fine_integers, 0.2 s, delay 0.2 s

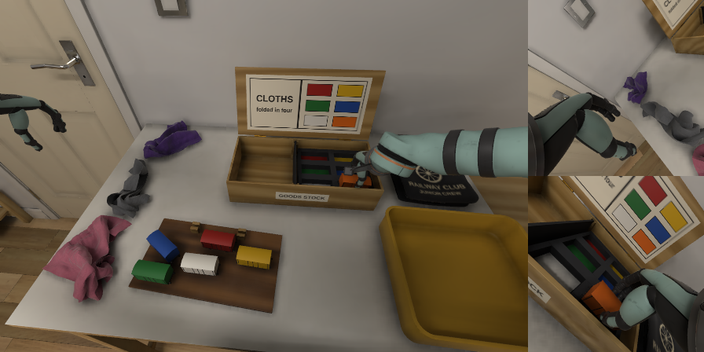R 615 -190 81, 0 0 -100, 100 0 0, 28, tips 13 19 104, 18 59 105, 3 59 105. L 539 509 242, 0 0 -100, -100 7 0, 50, tips 13 -8 105, 18 -70 106, 4 -70 105. Base. Head 5 38. Camera 159 9 563, 68 7 -73, 9 -100 -1
61456,-18979,8065,-22238,-22150,19,2762,1308,1906,10444,1814,5914,10546,340,5941,10549,53946,50869,24225,21393,-22949,-39,4982,1254,-774,10463,1819,-7022,10573,383,-7010,10498,0,0,0,876,6641

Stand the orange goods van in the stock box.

61394,-19072,7769,-22244,-22154,25,1261,1388,2892,10264,1787,5252,10419,347,5493,10421,53942,50861,24219,21391,-22949,-39,4982,1265,-830,10453,1815,-7016,10571,388,-6993,10493,-1,-3,1,878,6638
